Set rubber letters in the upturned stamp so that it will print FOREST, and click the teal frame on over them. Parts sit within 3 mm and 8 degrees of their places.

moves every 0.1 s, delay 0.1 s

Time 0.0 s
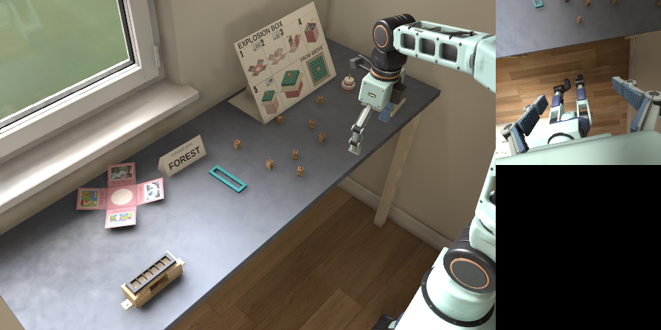C545 R573693469500600500562500578138e608604391

hold
B504499500
B516496500
B531493500
B544490499
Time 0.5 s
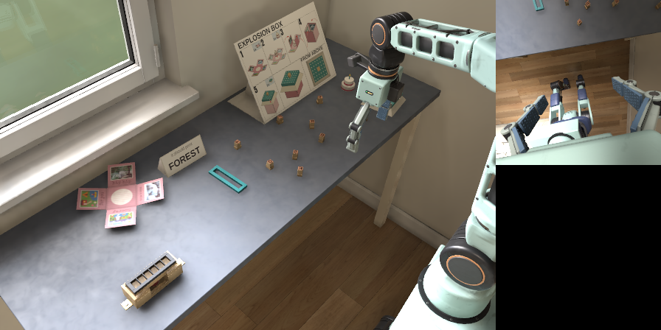C545 R571693472500600501562500578138e606604393

B551488499
B553487499
B551487500
B542490500
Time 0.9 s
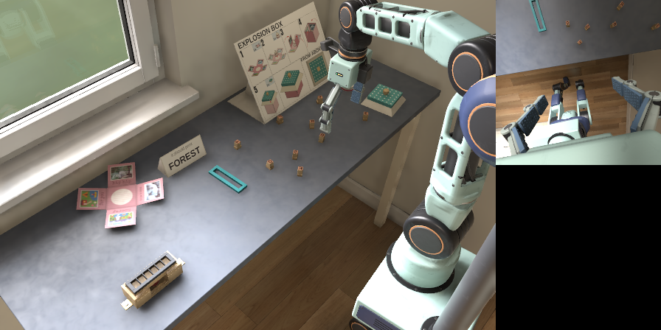C545 R559693489500600500562500578138e593604410

B530493500
B513497500
hold
hold
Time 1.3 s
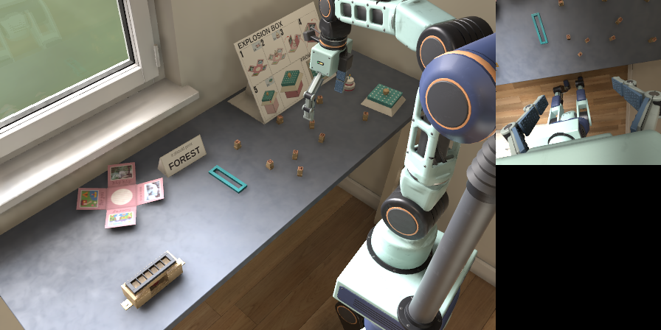C545 R550693500500600500562500578138e584604421

hold
hold
hold
hold
R499507502500499500460
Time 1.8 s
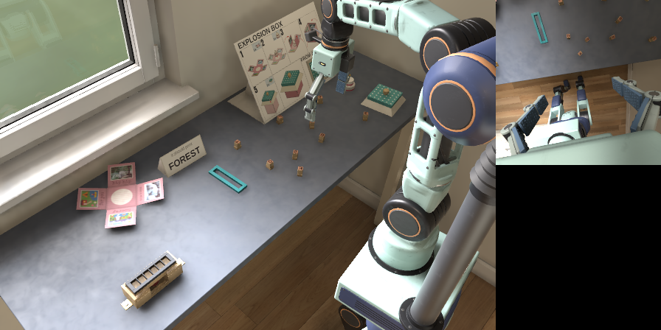C545 R550693499500600500562500578138e584604421

R498517505500497500460
R495533509500494500460
R493545512500492500460
R492555514500490500460
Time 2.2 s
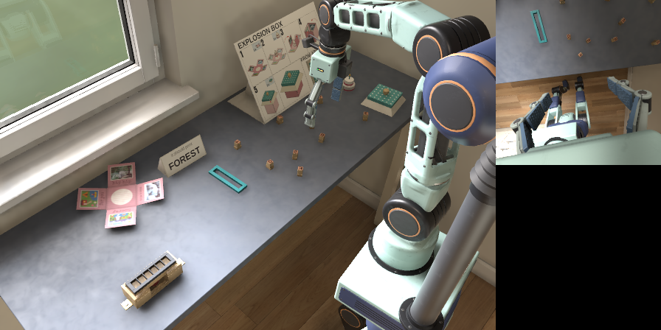C545 R549701502500600500558500581118e581604424

R492557515501488500460
R492559515501486500460
R492558515501486500462
R492559515501487501500
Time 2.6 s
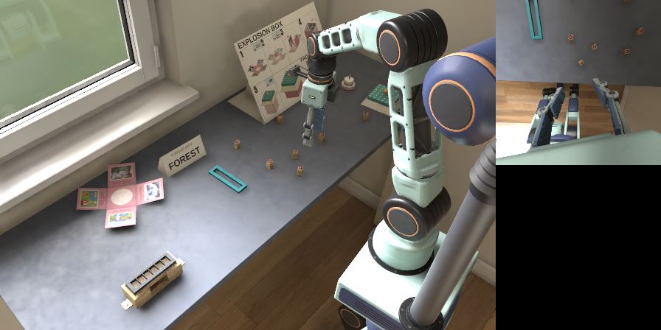C545 R545726508500600500543500590060e568609438

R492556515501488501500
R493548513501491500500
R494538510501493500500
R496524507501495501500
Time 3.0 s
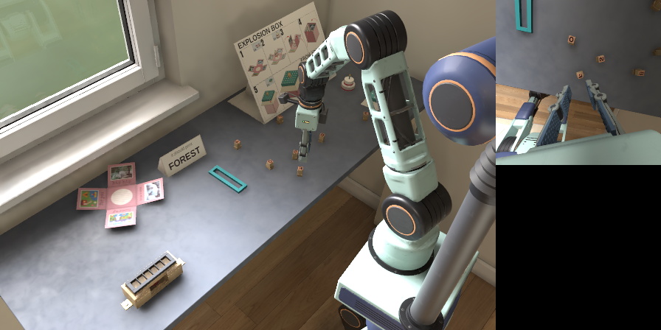C545 R542750514501600500527500596036e558619454

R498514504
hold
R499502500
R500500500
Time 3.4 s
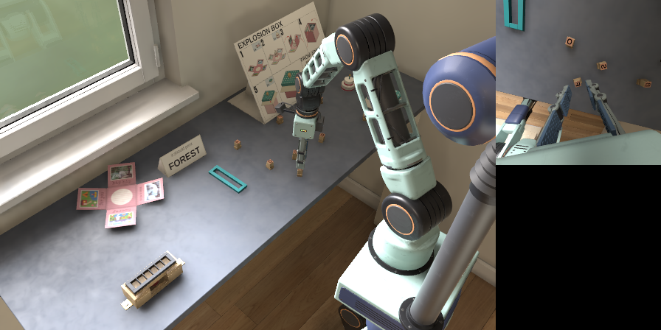C545 R541758516500600500522500597036e556623459

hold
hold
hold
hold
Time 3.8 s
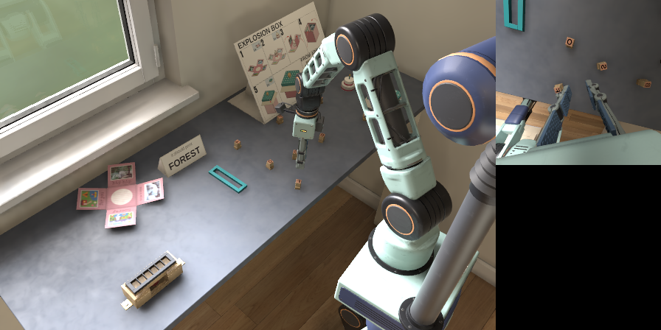C545 R541758516500600500522500597036e556623459

hold
R499500496
R498500490
R497500482
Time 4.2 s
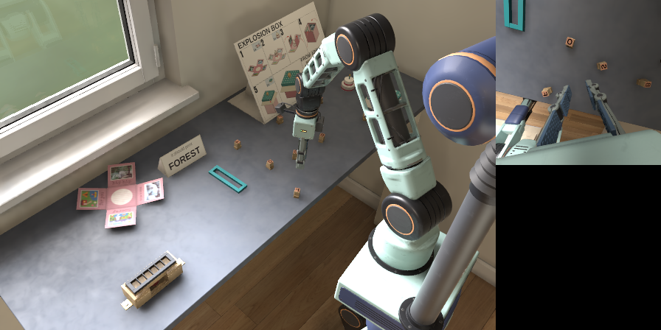C545 R541758516500600500522500597036e556622459

R496500477
R496500477
R496500479
R497500485
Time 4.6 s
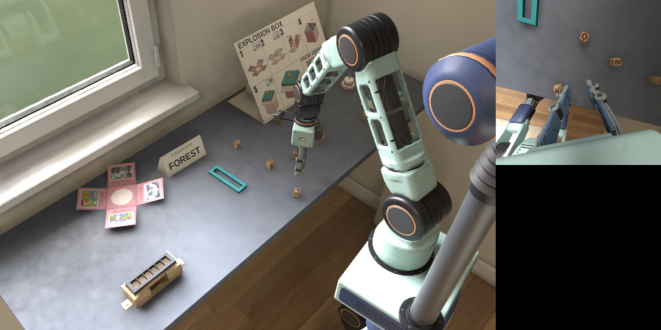C545 R539758507500600501522499597036e557620454

R498500491499501500500
hold
R500500499
hold
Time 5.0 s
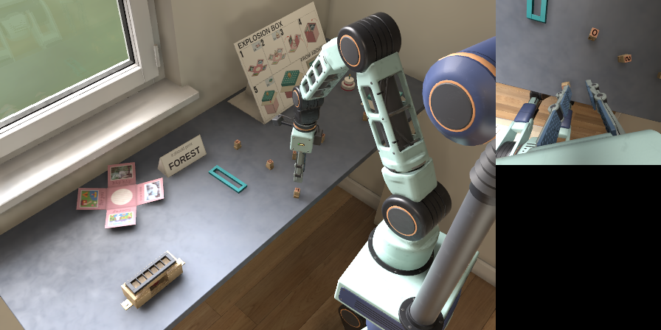C545 R538758502500600500523500597036e556618451

hold
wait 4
R499500495500501500500
R498500490500502500500
R497501484501504500500
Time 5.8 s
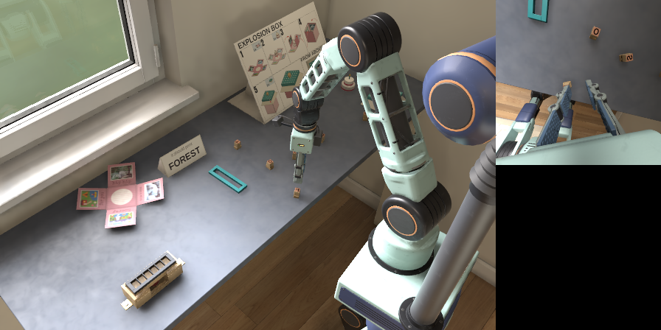C545 R538758501500600500524500597036e556618451

R497501481501506500500
R497501484500504500500
R498500491499502500500
R499501496
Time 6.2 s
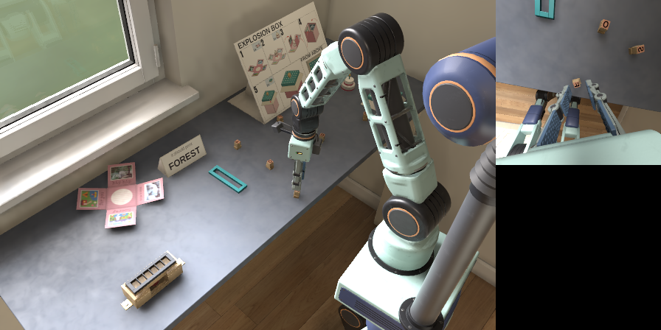C545 R537758494500600501530499595036e556616447

hold
hold
hold
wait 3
R500507500501500500491
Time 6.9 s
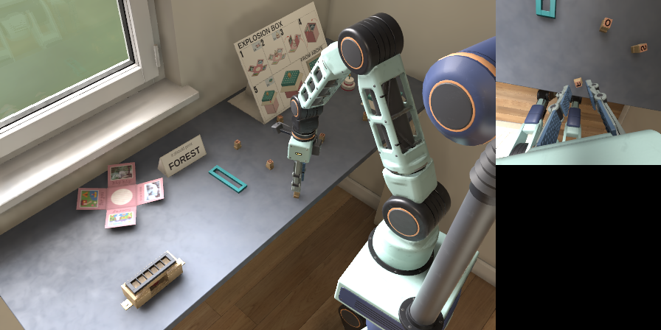C545 R537759493500600500531500595036e556616447

R500514500
R500517500
R500515500
R500512500
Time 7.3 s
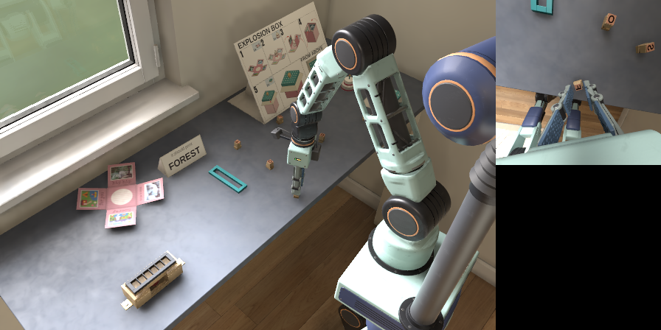C545 R537763493500600501531499595027e554619450

R500508500
R500504500
R500501500
hold
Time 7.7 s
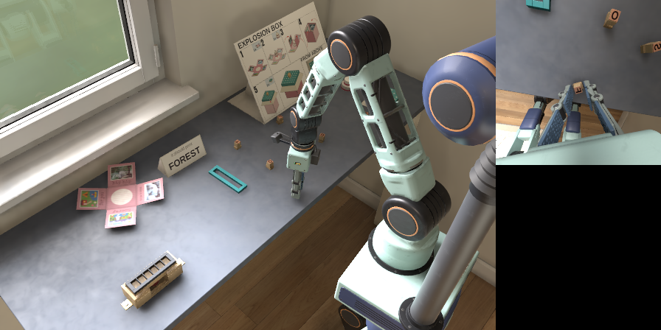C545 R537767493500600501531499595027e552621452

R500500500500500500473
hold
hold
hold
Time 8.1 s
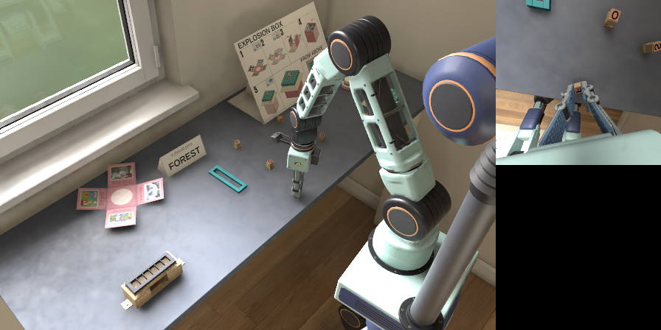C545 R537767493500600501531499595016e552621452

hold
hold
hold
hold
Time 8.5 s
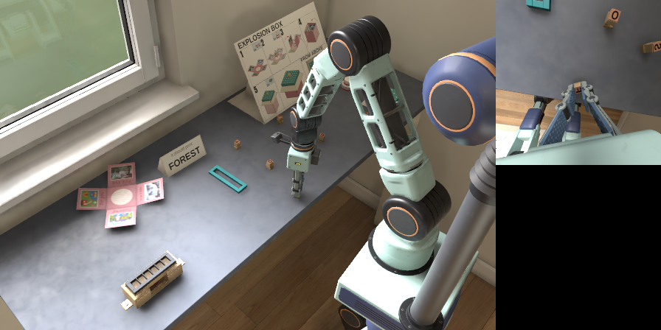C545 R537767493500600501531499595015e552621452

R500492500
R500483500
R497469498500496500500
R491458493499491500500
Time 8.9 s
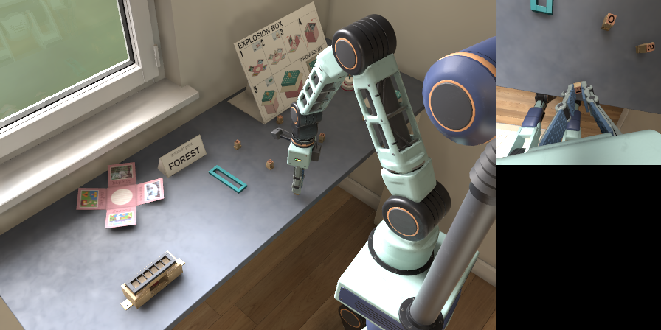C545 R537762493500600501530499595015e554619450

R479458484499488500500
R467466475500487499500e505488468
R457481469500486499500
R452492465500485500500
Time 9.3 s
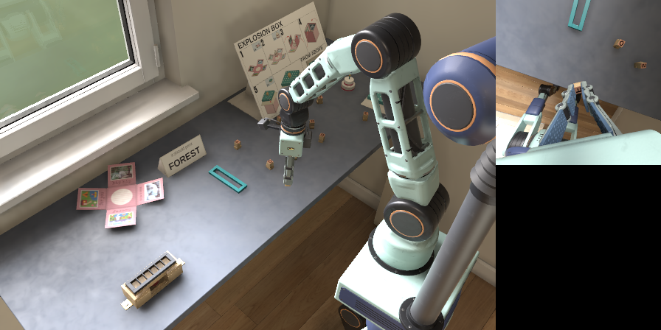C545 R526746485500600501512499599015e560611437

R452499465500484500500
R451500463499483500500
R451501463499483501500
R452501464500483501500
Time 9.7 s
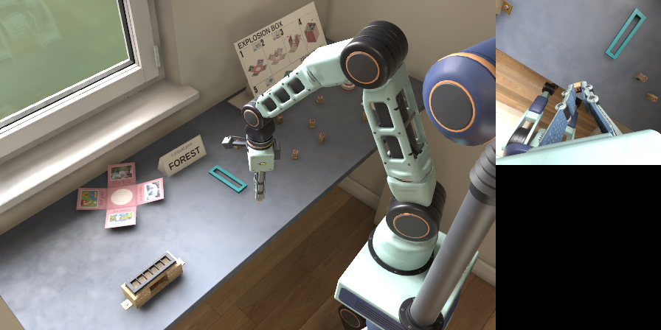C545 R504745469501600501487499599015e554612431

R452500464500483501500
R452500465500483501500
R452500465499483501500
R451500464499483500500
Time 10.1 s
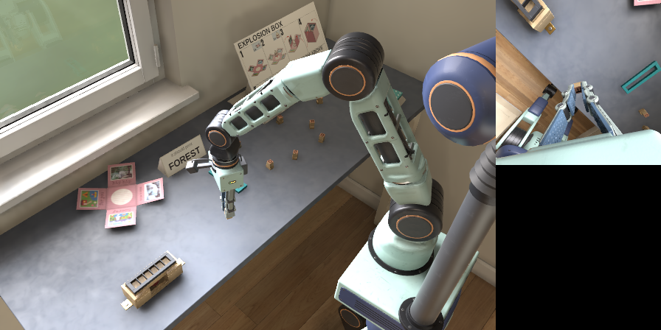C545 R483745453500600501462499593015e545616427

R453500465500485500500
R452500465500485501500e474516488
R453501465500486501500
R456502467500487501500
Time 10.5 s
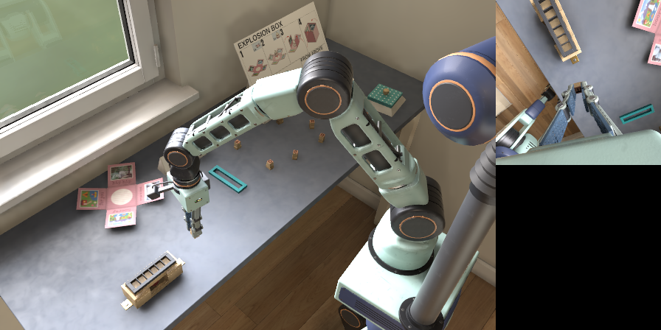C545 R462745437500600501441500581015e533623423

R462503472500490501500
R471504479500493501500
R483507487500495501500
R493508494
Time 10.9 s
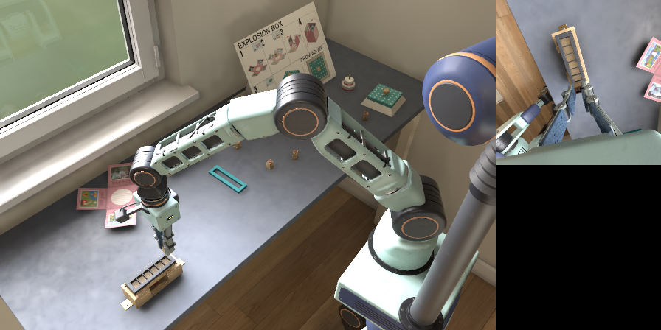C545 R447746426500600501430499572015e523631420

R498505499499499501500
hold
hold
R500500500
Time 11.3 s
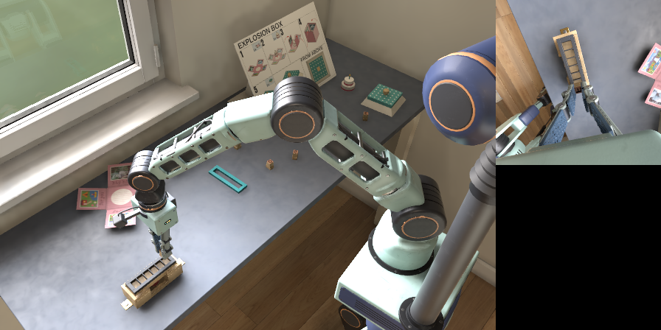C545 R446748426499600500429499571015e521633420

hold
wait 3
R500504500
R501507500500499500500
R501509500
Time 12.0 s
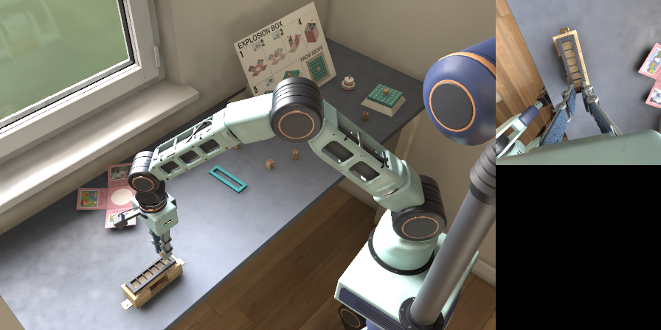C545 R446749425499600500429499571015e521633420

R500508500
R500508500
R500508500
R500507500
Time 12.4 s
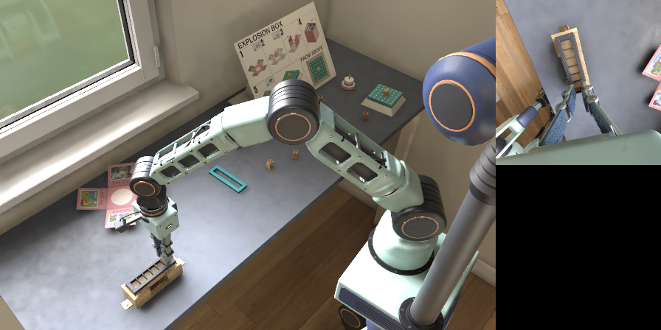C545 R446753425499600500429499570015e520635420

R500506500
R501504500
hold
R500500500
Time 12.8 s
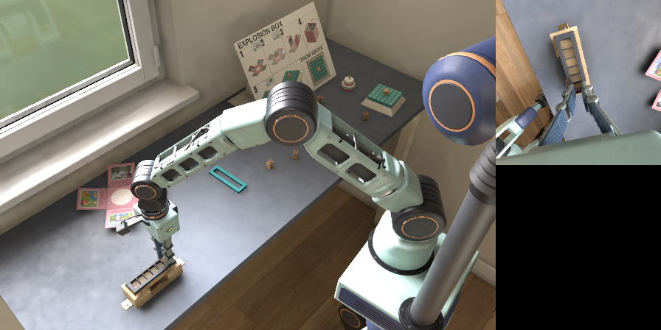C545 R446755425499600500429499570015e519636420

hold
R500500500500499500510
R500500500
hold
hold
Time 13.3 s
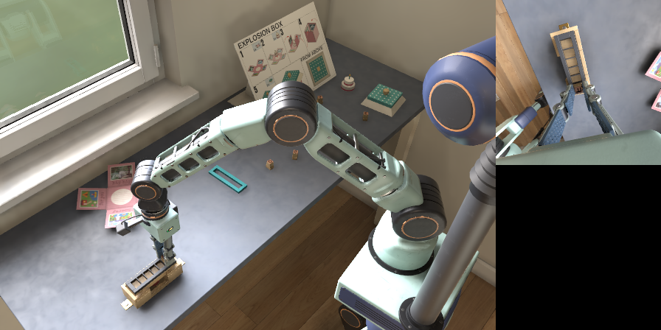C545 R446755425499600500428499569025e519636420

hold
hold
R500492500500501500511
R502484502
R511481515
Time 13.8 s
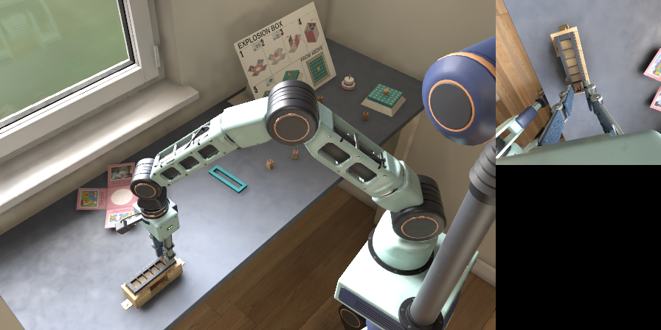C545 R446753426499600500429499570029e519635420

R522482531
R531488543
R535495548
R536499549500501500500
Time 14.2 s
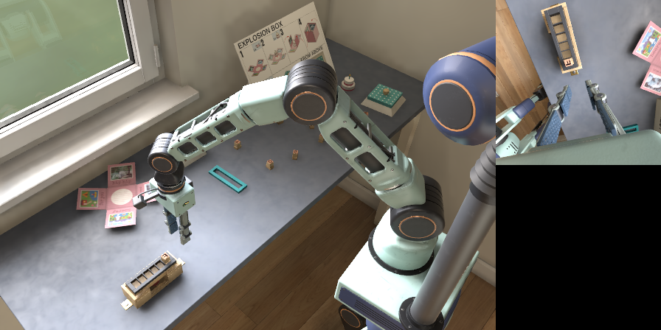C545 R455747437499600501429499570036e527628425

R535500549
R535500549e516492516
R536500551500501499500
R536500550
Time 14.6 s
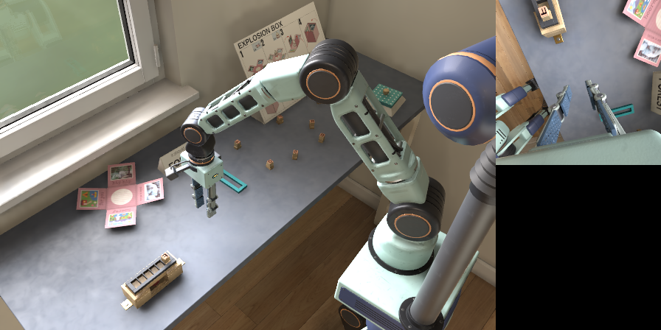C545 R472747462498600500429499571036e536623434

R536500550501501499500
R536500549
R536500548
R537500550500501500500
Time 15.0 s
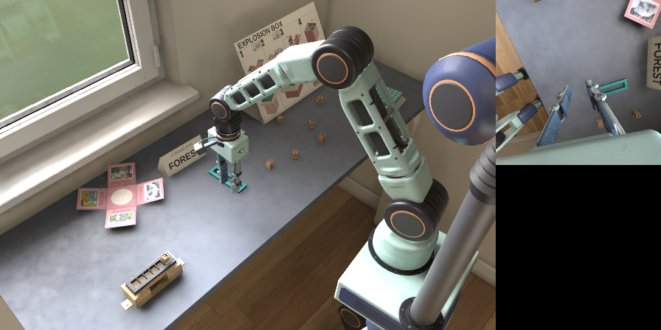C545 R488747484499600501430499572036e543621443

R536500550
R536500551500501499500
R536501550
R534506547
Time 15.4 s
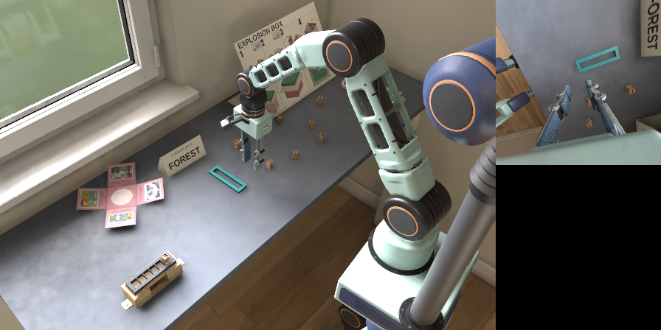C545 R504747506499600500431500573036e550622453

R532513543501501500500
R522522530
R512527517e494515515
R504523507e492512509
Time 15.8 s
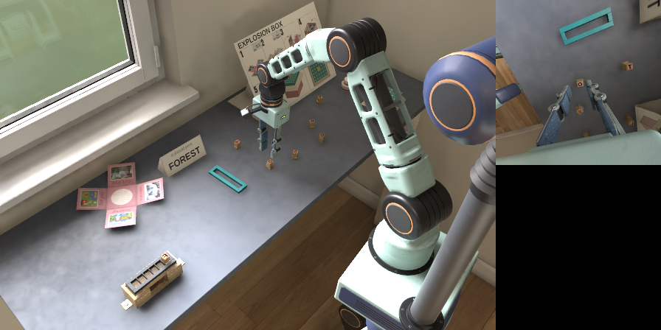C545 R516752521499600500432499573036e554627464

R500514501
R500506500
hold
hold
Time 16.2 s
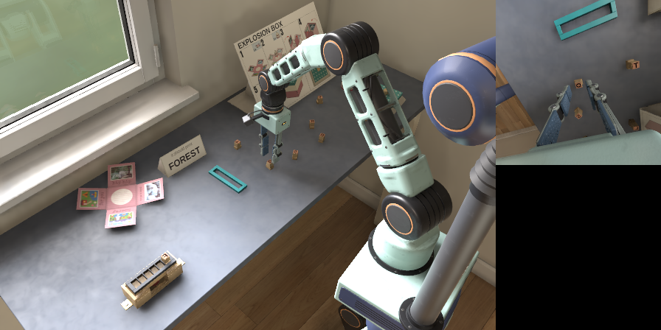C545 R517759523499600501432499573036e552631467

hold
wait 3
R499507500500500500491
R499513500500501500500
R499515500
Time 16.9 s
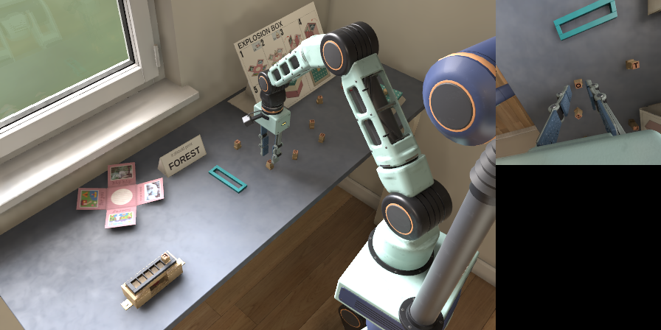C545 R517759523499600501432499573036e551631467

R500513500
R500511500
R500507500
R500503500
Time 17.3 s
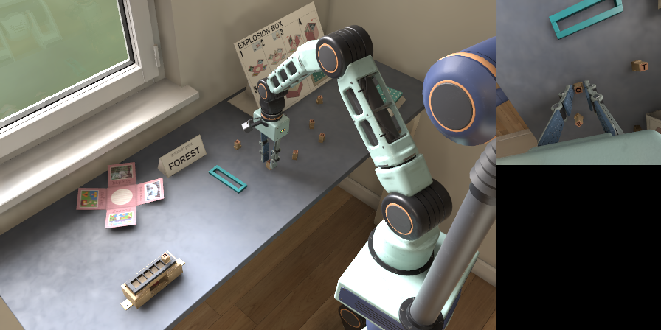C545 R516766523499600501432499574027e550635469

hold
R500500500500500500473
hold
hold
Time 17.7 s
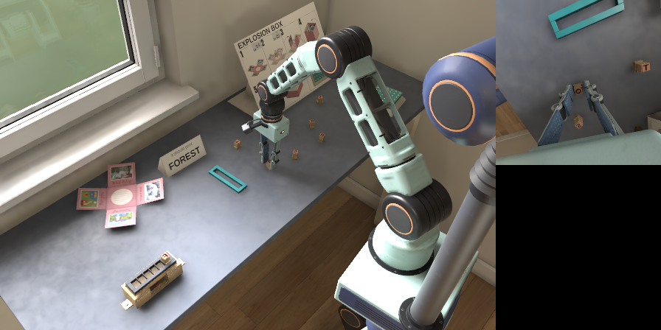C545 R516767523499600501432499574027e549635470

hold
hold
hold
hold
